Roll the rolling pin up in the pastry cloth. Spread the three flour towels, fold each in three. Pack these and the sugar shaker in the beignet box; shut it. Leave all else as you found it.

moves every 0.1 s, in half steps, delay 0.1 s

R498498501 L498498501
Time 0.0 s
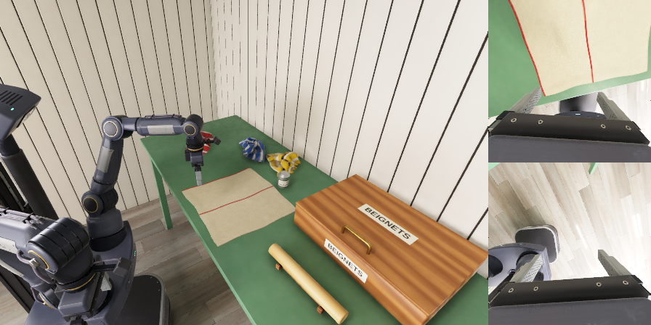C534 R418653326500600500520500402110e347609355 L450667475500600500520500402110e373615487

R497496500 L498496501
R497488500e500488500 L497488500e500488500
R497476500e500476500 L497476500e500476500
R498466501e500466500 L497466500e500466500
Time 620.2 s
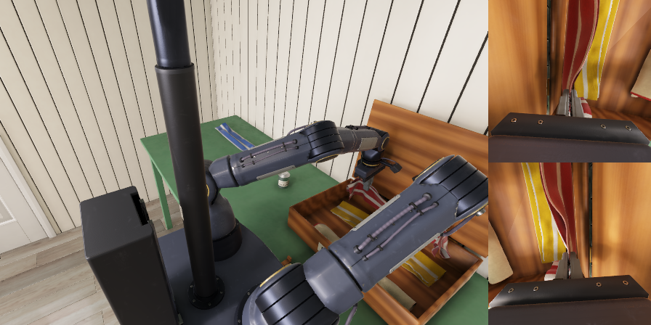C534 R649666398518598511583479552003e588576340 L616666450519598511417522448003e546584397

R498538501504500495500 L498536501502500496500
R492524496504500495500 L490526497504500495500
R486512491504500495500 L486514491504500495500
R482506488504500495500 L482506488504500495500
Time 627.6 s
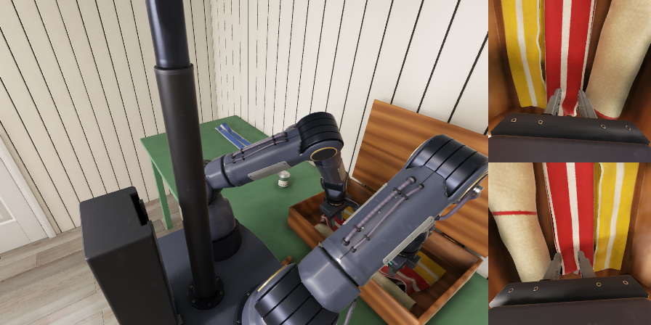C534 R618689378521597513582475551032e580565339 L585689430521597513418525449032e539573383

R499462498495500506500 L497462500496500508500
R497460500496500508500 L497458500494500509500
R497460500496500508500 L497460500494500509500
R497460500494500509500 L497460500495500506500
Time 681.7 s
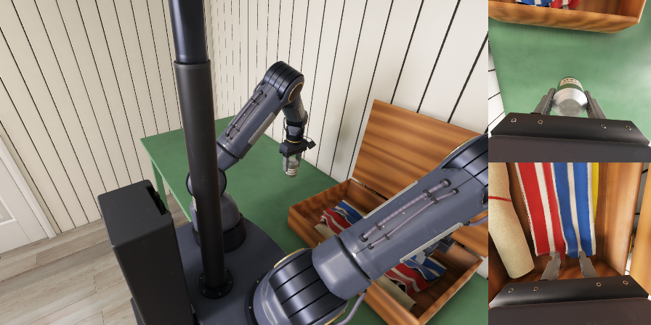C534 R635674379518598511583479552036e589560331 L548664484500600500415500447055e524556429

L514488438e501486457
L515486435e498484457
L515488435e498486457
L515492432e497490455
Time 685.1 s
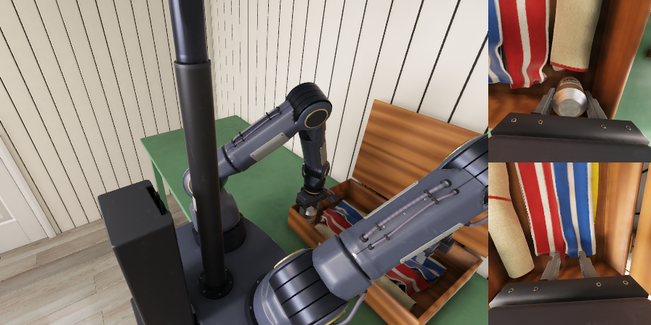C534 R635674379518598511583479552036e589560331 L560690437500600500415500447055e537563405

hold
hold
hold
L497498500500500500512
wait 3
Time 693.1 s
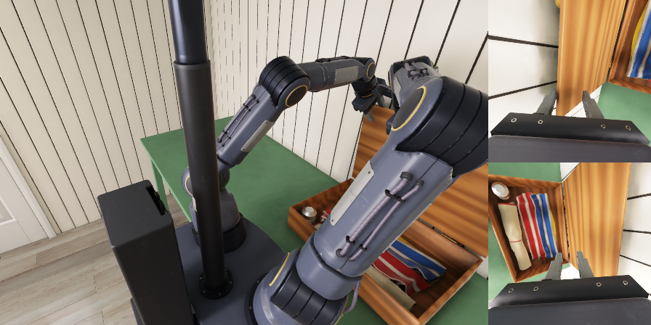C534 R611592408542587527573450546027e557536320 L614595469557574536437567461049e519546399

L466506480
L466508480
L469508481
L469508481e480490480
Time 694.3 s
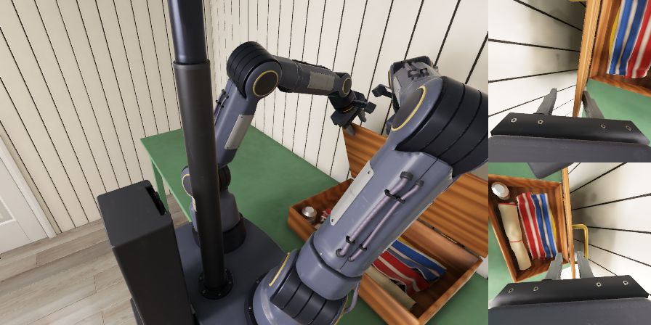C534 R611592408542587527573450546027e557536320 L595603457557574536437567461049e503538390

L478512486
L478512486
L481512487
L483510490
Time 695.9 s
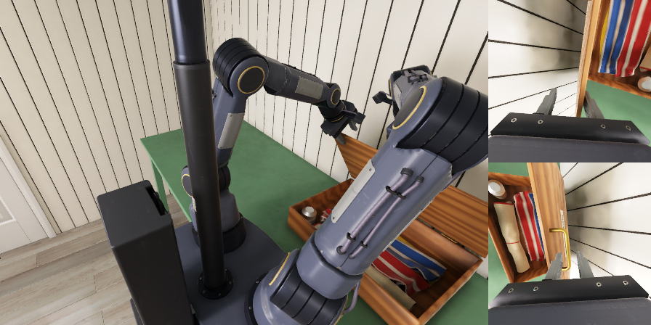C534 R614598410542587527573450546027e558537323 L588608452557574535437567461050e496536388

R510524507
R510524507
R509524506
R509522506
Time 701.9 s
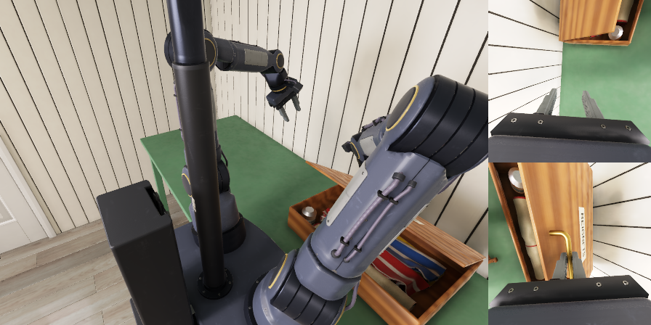C534 R595629398542586527574450545010e554535319 L543600479542587527427550454049e469531405

R473542483
R476540483
R477540485
R479540485
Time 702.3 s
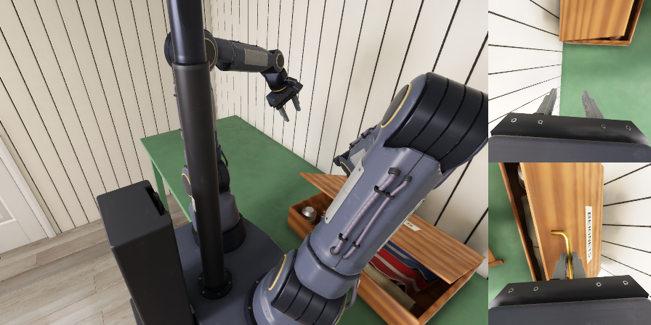C534 R589638395542586527574450545010e554535321 L543600479542587527427550454049e469531405

R483536487
R485534489497500500500
R487530489
R489530491
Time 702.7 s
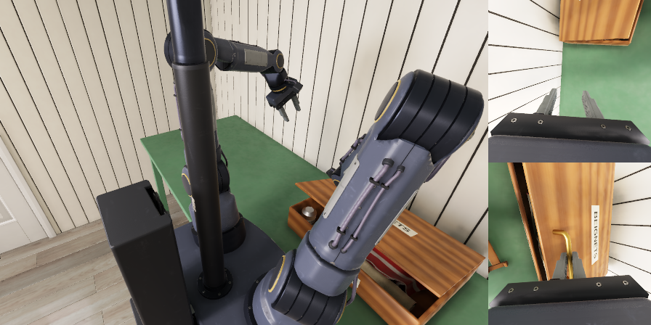C534 R586647393542587527574450545010e554536327 L543600479542587527427550454049e469531405

R490528493
R493522493
R495512496
hold
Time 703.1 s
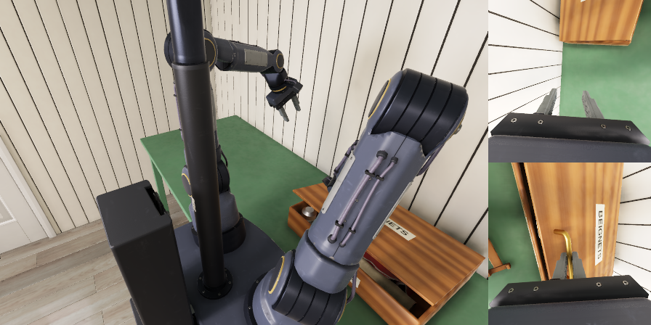C534 R584653392542587527574450545010e554537333 L543600479542587527427550454049e469531405

R499498498
hold
R499500498
R498508497
R494518495
R494524495
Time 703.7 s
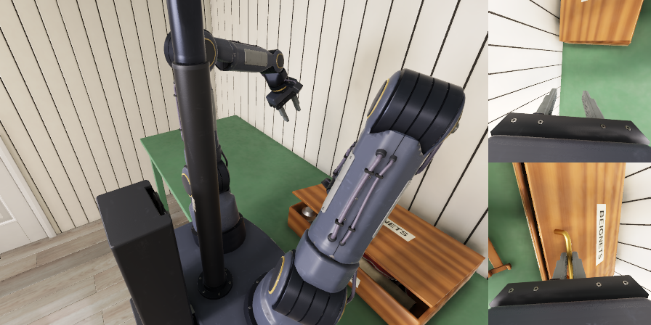C534 R583654391542587527574450546010e555537334 L543600479542587527427550454049e469531405

R494524495
R494522495
R494522495
R494520495
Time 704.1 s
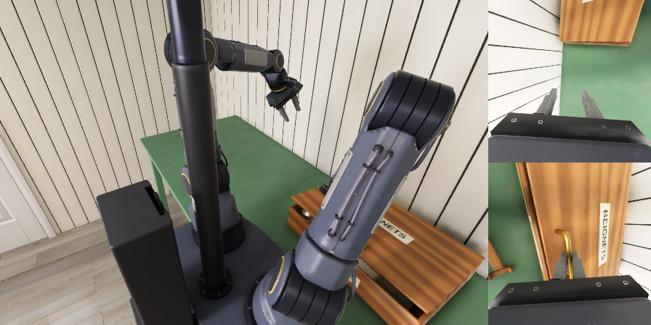C534 R582660391542587527574450546010e556539339 L543600479542587527427550454049e469531405

R495518496
R495518496
R495516496e504508519
R498512497
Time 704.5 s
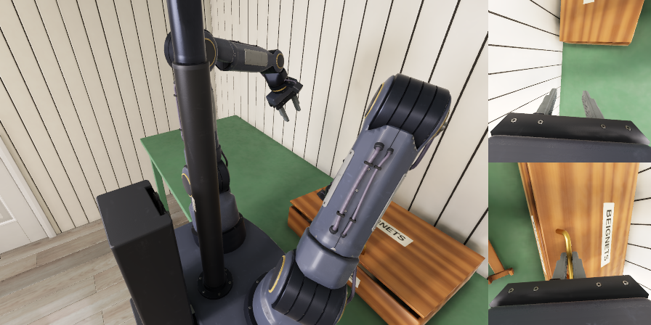C534 R581664390542587527574450546010e558541343 L543600479542587527427550454049e469531405

R498510497
R498508497
R498508497
hold
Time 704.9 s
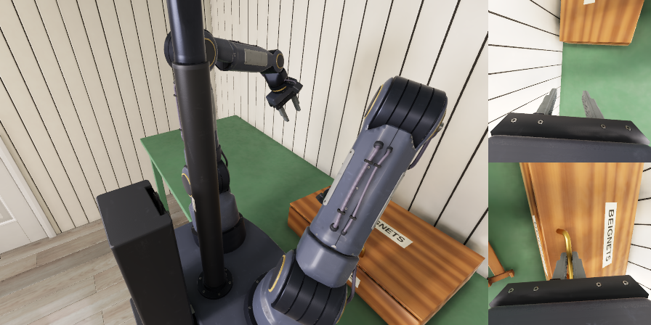C534 R581667390542587527574450546010e560543346 L543600479542587527427550454049e469531405

R499502498
hold
hold
hold
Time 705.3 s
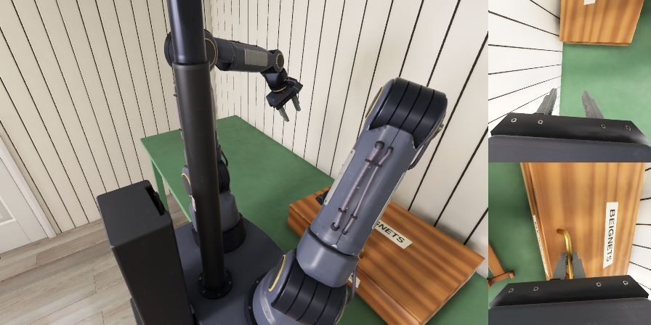C534 R581668390542587526574450546010e560544347 L543600479542587527427550454049e469531405

R502498499
R503498500
R506498501
R508498504
R511498505
R515498507
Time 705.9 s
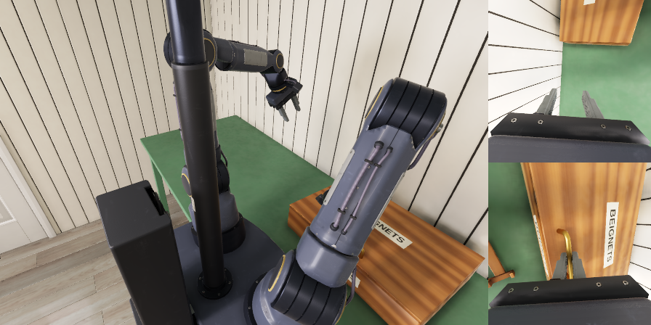C534 R581668390542587526574451546010e560544347 L542600479542587527427550454049e469531405

R515498507
R516496508
R517496510
R517496510
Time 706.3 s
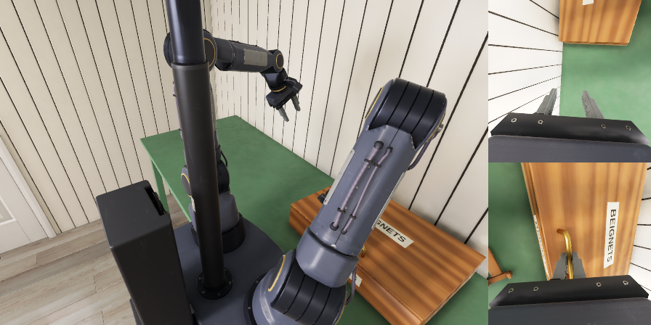C534 R583668391541587526574451546010e561544347 L542600479542587527427550454049e469531405

R517496510
R517496510
R517498510
R516498508
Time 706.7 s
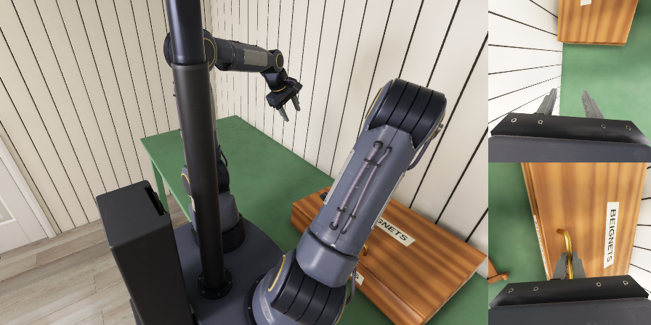C534 R585668392541587526574451546010e561544347 L542600479542587527427550454049e469531405

R513496508
R511496505
R508498504
R508498504
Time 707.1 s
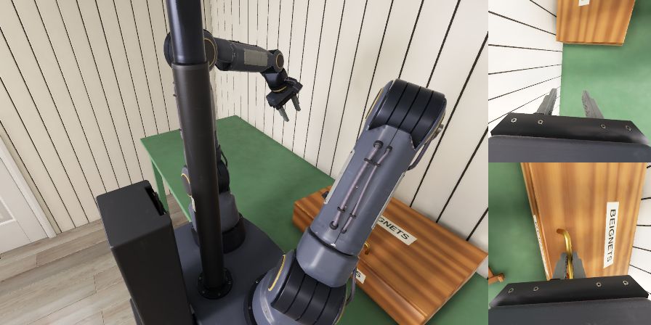C534 R586668393541587526574451546010e561544348 L543600479542587527427550454049e469531405

hold
hold
hold
R506498501500500497510
hold
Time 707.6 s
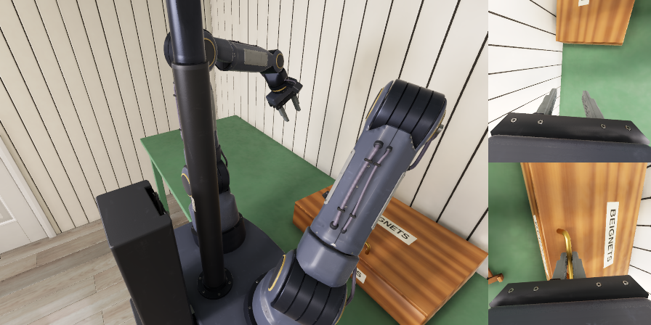C534 R587668393541587526574451546010e561545348 L543600479542587527427550454049e469531405

R504498502500500497512
hold
R503496500
hold
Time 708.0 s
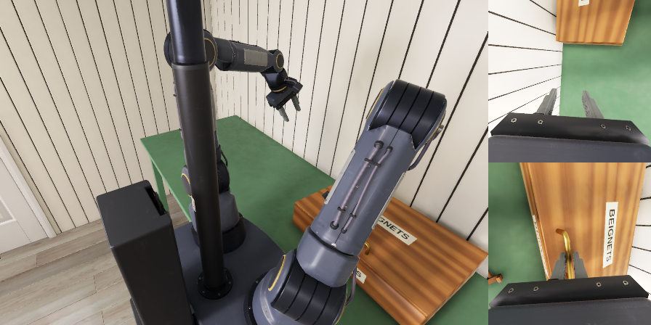C534 R587668394542587526574450546021e561545348 L543600479542587527427550454049e469531405

R498498497500500500510
R496500498
R496498498
R494488495
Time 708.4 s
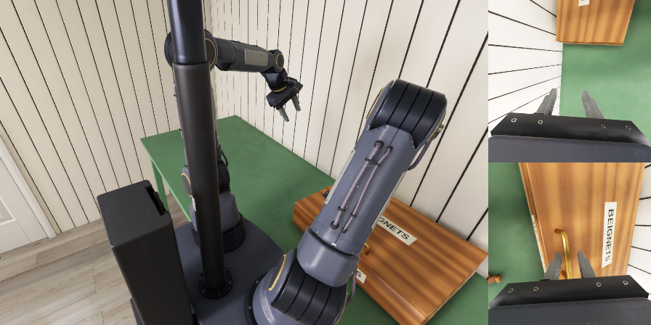C534 R587667394542587526574450546032e561545348 L543600479542587527427550454049e469531405

R489478491
R486474491
R486474491
R489472491e476482478
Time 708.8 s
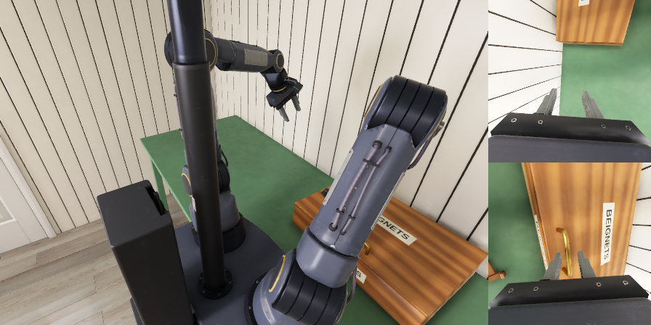C534 R585663392542587526573450546032e557541343 L543600479542587527427550454049e469531404

R490470490500500500506e477482472
R497462485e481480457
R506454481500500500512e485480442
R511450477e486482433
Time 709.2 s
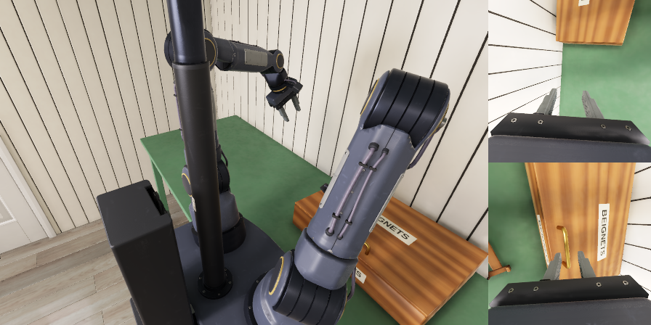C534 R584657390542587526574450546032e554538337 L543600479542587527427550454049e469531405

R511450477500500500513
R511450477
R511446477
R518442470
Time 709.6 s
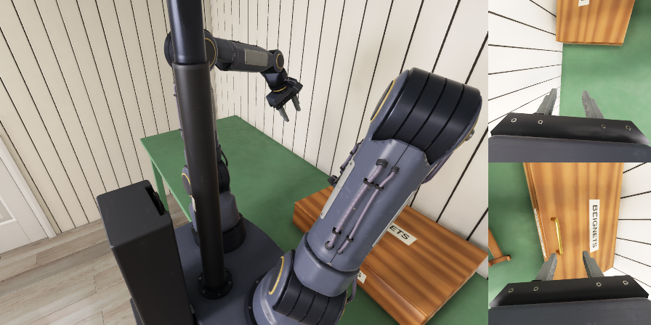C534 R586646386542587526574450546050e551535322 L543600479542587527427550454049e469531405

R527438463500500500505
R531436461
R531436461500498500503
R531436461
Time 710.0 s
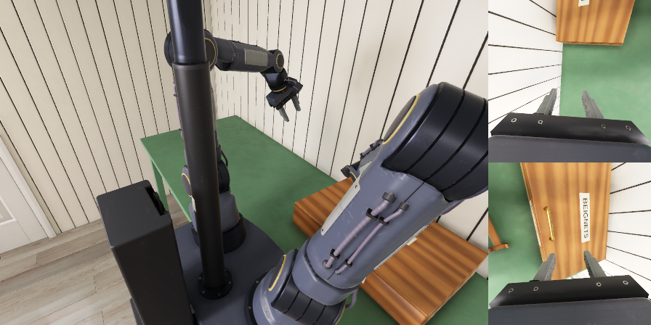C534 R591633379542587527574450546055e547534305 L543600479542587527426550454049e469531405

R530436459
R530436459
R527440463
R518462477
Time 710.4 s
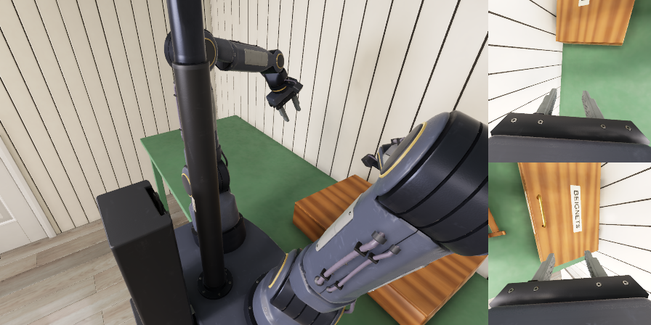C534 R598620370542587527573450546058e540536291 L543600479542587527427550454049e469531405

R504488492499500498503
hold
hold
R499498498
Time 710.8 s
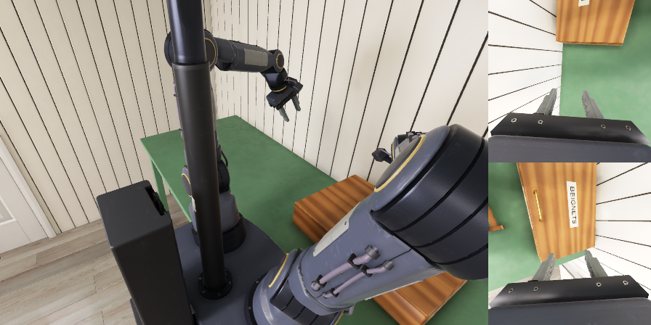C534 R601615367542587527573450546061e539537289 L543600479542587527427550454049e469531405

R499498498
hold
hold
hold
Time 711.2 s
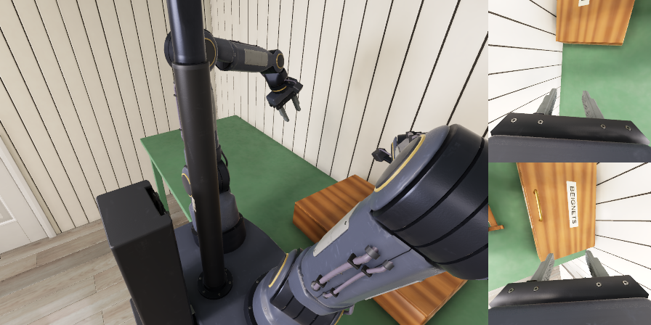C534 R601615367542587527573450546061e539537289 L543600479542587527427550454049e469531405

hold
hold
hold
hold
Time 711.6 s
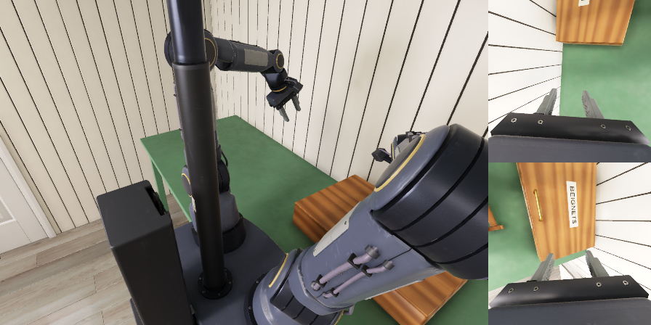C534 R601615367542587527573450546061e539537289 L543600479542587527427550454049e469531405

done
